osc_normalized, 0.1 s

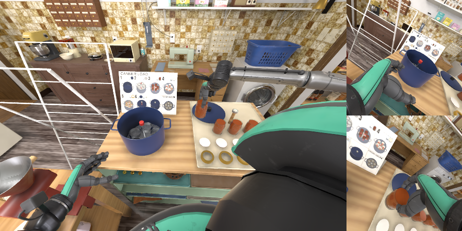R 407 -426 248, 4 3 -100, 77 -64 1, 50, tips 15 14 124, 24 79 125, 6 80 125, -10 41 57, -22 41 52. L 355 57 174, 13 -87 -47, -99 -14 -1, 90, tips 15 6 124, 21 -99 126, 4 -100 125, -12 -100 122, -28 -100 105. Base. Head -32 42. Camera 76 -44 598, 62 -39 -68, -52 -85 1

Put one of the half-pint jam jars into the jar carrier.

[0.078, 0.157, 0.023, 0.000, 0.000, 0.000, 0.26, 0.000, 0.000, 0.000, 0.000, 0.000, 0.000, 0.000, 0.000, 0.000, 0.000, 0.000, 0.000, 0.000, 0.000, 0.000, 0.000, 0.000, 0.000, 0.000, 0.000, 0.000, -0.88, 0.000, 0.000, 0.000, 0.000, 0.000, 0.000, 0.000, 0.000, 0.000, 0.000, 0.000, 0.000, 0.000, 0.000, 0.000, 0.000, 0.000, 0.000, 0.000, 0.000]
